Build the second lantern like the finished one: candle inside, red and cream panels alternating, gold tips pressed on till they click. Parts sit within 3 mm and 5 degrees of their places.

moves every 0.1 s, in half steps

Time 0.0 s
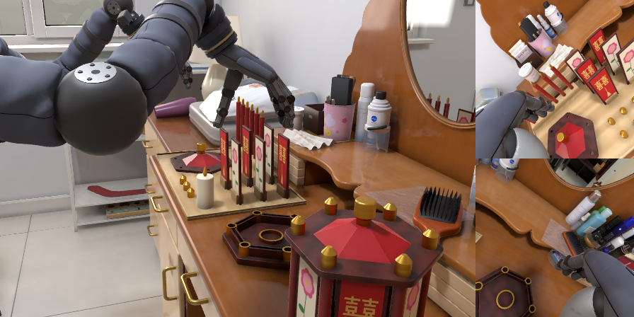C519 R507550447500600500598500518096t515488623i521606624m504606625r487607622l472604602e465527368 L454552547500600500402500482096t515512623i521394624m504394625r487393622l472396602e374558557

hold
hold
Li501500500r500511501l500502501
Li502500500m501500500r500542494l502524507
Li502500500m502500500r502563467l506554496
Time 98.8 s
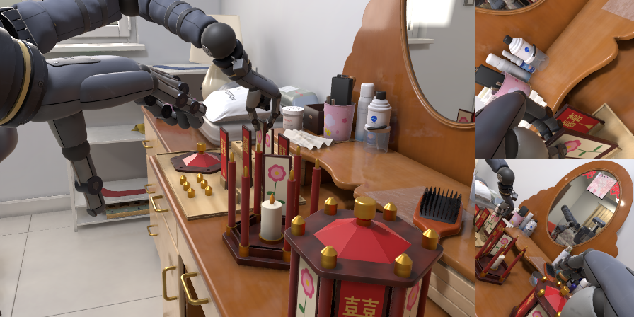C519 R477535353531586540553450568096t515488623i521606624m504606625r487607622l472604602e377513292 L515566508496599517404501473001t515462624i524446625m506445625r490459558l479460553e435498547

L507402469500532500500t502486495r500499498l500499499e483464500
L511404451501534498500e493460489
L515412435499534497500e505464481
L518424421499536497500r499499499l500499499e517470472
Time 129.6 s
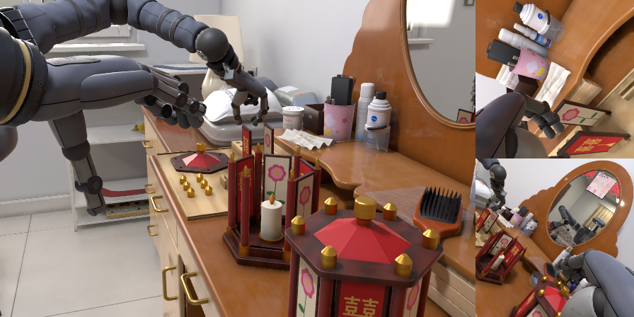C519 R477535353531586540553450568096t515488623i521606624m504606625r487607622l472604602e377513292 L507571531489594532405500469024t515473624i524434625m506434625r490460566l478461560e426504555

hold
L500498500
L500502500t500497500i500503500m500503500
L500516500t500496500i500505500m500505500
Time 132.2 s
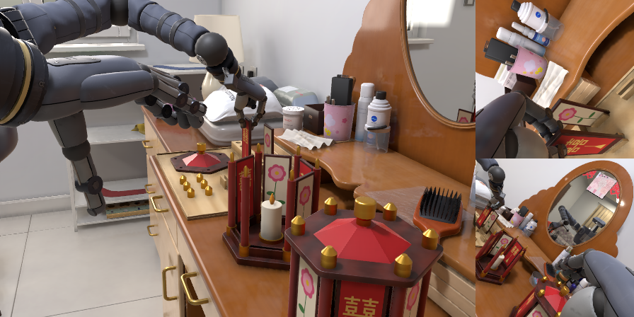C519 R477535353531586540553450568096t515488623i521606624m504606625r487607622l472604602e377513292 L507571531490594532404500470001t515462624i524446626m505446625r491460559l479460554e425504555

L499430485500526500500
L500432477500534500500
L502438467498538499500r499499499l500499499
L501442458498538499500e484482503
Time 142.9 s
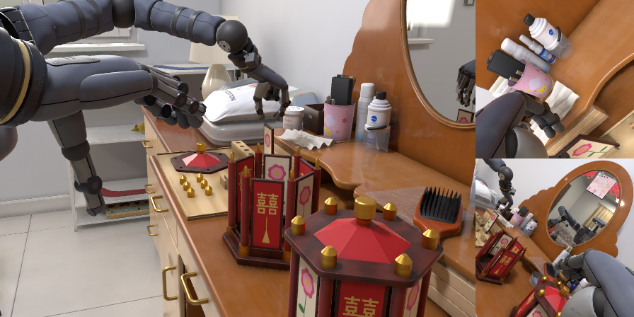C519 R477535353531586540553450568096t515488623i521606624m504606625r487607622l472604602e377512292 L521569535495598517404500471024t515473625i523434626m507433626r490460566l479461559e428506554

L502522513e506500496
L501506503500498500500
hold
hold
L500516500t500495500i500505500m500505500
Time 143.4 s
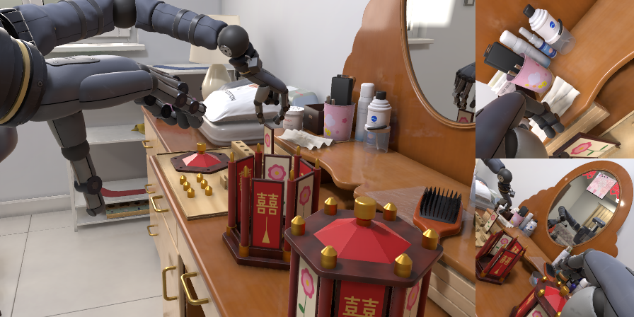C519 R477535353531586540553450568096t515488623i521606624m504606625r487607622l472604602e377513292 L521571536494598517405500469024t515473625i523434626m507433626r490460566l479461559e429506554

L500534500t501495499i500504499m499503499
L500540500t500497500i500504500m500504500
L500534500t500496499i500504499m500503499
L500518500t501491497i500506498m500505498r500499498l500500498
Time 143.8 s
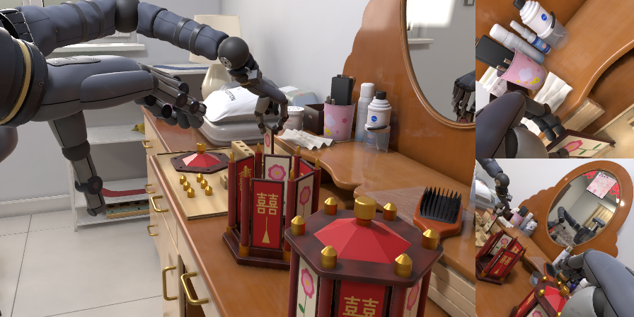C519 R477535353531586540553450568096t515488623i521606624m504606625r487607622l472604602e377513292 L521578536494598517405500469014t515468624i523439626m507438625r490460566l479461559e430509554

L500506500t500500501i500499500m500501500r499500500l501500500
Lt500503501i500497501r500500501l500500501
hold
hold
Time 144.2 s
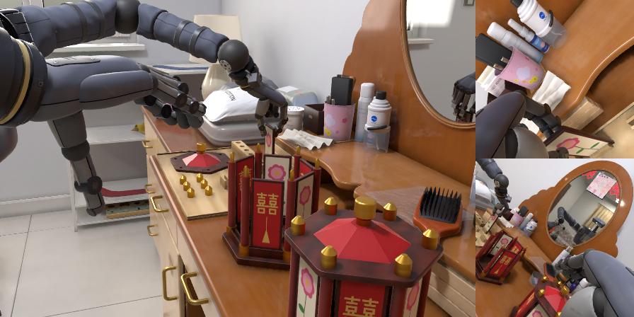C519 R477535353531586540553450568096t515488623i521606624m504606625r487607622l472604602e377513292 L521579536494598517405500469013t515467624i523439626m507439625r490460566l479461559e430509553

hold
Lt500496500i500505500m500504500
Lt500495500i500506500m500505500
Lt500495500i500507500m500505500
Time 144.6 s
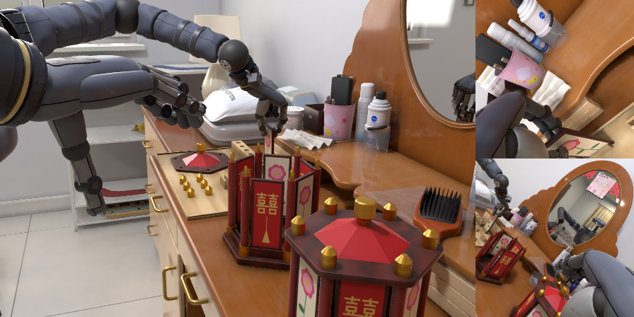C519 R477535353531586540553450568096t515488623i521606624m504606625r487607622l472604602e377513292 L521579536494598517405500469010t515466624i523441626m507441625r490460566l478461560e430509553

Lt500496500i500507500m500505500
Lt500499500i500505499m500505500
Lt500497499i500504498m500501499
Lt501490496i499505497m499503497r500500498l501500498
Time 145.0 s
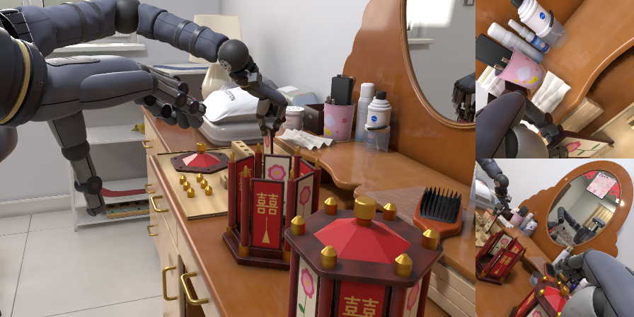C519 R477535353531586540553450568096t515488623i521606624m504606625r487607622l472604602e377513292 L521579536494598517405500469003t515465625i524447626m507446626r490460566l478461560e430509553

Lt502482493i499505497m499505496r500500497
Lt502481493i498505497l501500497
L498498499i498505497m500504498r500500497
L498492499t502483494i498506497r500500497l501500497
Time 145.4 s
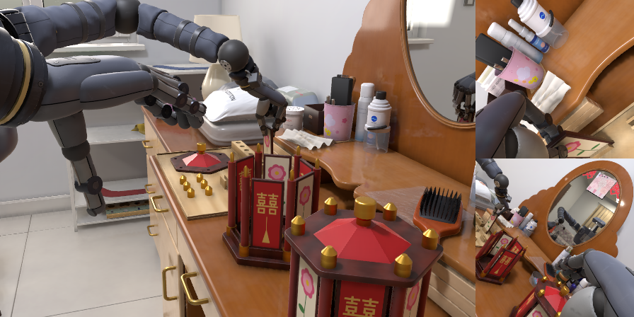C519 R477535353531586540553450568096t515488623i521606624m504606625r487607622l472604602e377513292 L521579536494598517405500469001t515464624i523448626m506447624r490460563l479461557e430509554

L500474500i499506497r500500497
L500454500
L499436497i499505497r500500497l500500498e491474501
L496424492e492468499
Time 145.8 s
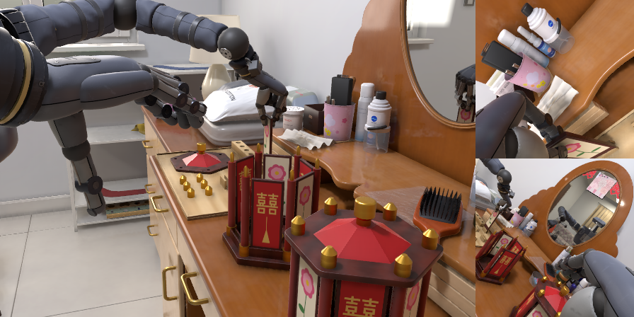C519 R477535353531586540553450568096t515488623i521606624m504606625r487607622l472604602e377513292 L521570536495598517405500469001t514464624i524449626m506447624r491460560l479461554e428506554

L495414479500500500500e492466497
L492408463501498498500i499504497m499506498r499499498l500499498e496462492
L488412445
L485420431
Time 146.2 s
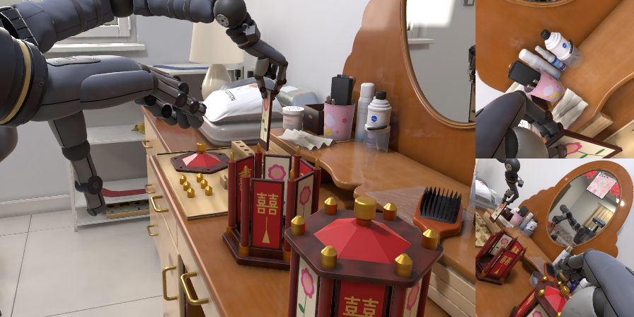C519 R477535353531586540553450568096t515488623i521606624m504606625r487607622l472604602e377513292 L520552529496598517405501468001t515462624i524447626m506446625r490459557l479460552e428498552

L483432419i498508497r500499499l500499499
L481442412
L478454407500498500500e526462465
L480460403m500507496r500498499l500499500e528460459
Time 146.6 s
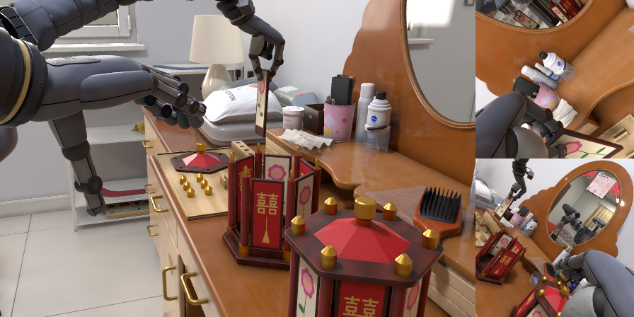C519 R477535353531586540553450568096t515488623i521606624m504606625r487607622l472604602e377513292 L515539510496598517405502467001t515462624i524447626m506446625r490459556l478459551e432491547

L479466401e532462454
L477472398501500498500e533466450
L477474398e533466444
L477478398
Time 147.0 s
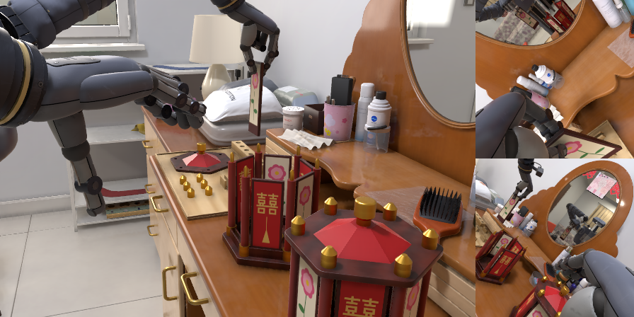C519 R477535353531586540553450568096t515488623i521606624m504606625r487607622l472604602e377513292 L511533491497598518406503467001t515462624i524447626m506446625r490457556l478458551e438483536

L477476398500498500500
L477478398
L478478396e529470426
L477480398500500500500e524470422
